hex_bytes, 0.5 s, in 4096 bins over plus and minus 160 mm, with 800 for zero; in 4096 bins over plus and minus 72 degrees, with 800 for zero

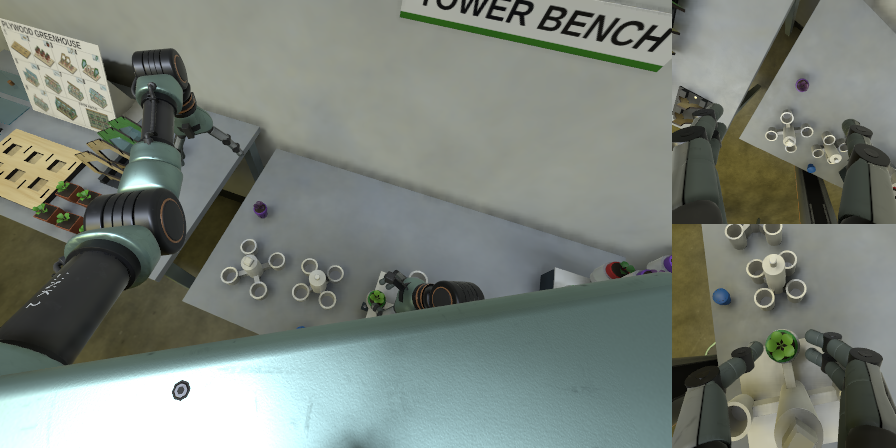R 115 732 170, -43 87 24, 49 0 87, 46, tips 0 -32 145, 12 31 147, -12 32 147. L -325 590 499, 0 100 0, 99 0 15, 126, tips 0 75 145, 12 -74 147, -12 -74 147. Base. Head -9 63. Camera 1621, 0 89 45, 100 0 0

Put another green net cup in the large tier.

624B2A49E78475B8F96998007777FF8008828008008758008008077FF800800800000800800800800800800800800800800800800800800
